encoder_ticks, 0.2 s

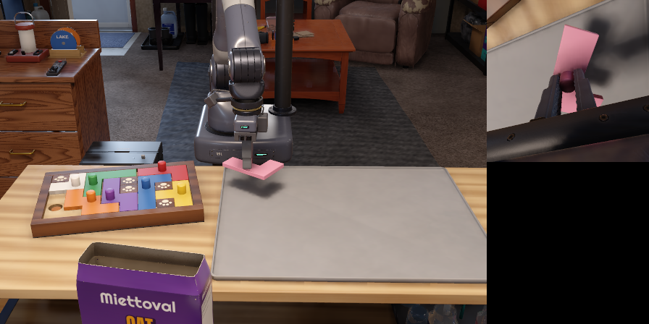R joints -8 29 90 0 61 101, 488 59 956, 0 1 -100, -100 6 0, 19. Torso joints 479. Base. Camera 1693 95 1548, -90 -3 -44, -3 100 -1
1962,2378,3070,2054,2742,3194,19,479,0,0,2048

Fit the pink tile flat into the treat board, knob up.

2052,2393,3045,2049,2753,3183,0,480,0,0,2048
